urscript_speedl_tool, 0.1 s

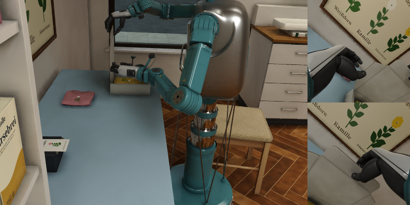R -204 393 1646, -37 93 -3, -93 -38 -5, 23, tips 15 28 124, 21 66 125, 4 67 125. L -147 502 1427, -47 4 88, 88 0 47, 24, tips 15 -27 124, 21 -67 125, 4 -66 125. Base. Camera 710, 2 44 90, 100 -5 0

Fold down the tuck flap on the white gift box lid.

speedl(in_tool([0.000, 0.000, 0.000, 0.00, 0.00, 0.00]), a=5) # right
rq_move(209) # right
set_thumb([0.002, 0.016, -0.001]) # right
set_index([0.000, -0.033, 0.000]) # right
set_middle([0.000, -0.031, 0.000]) # right
speedl(in_tool([0.000, 0.000, 0.000, 0.00, 0.00, 0.00]), a=5) # left
rq_move(190) # left
set_thumb([0.000, 0.000, 0.000]) # left
set_index([0.000, 0.000, 0.000]) # left
set_middle([0.000, 0.000, 0.000]) # left
set_base([0.000, 0.000, 0.00])
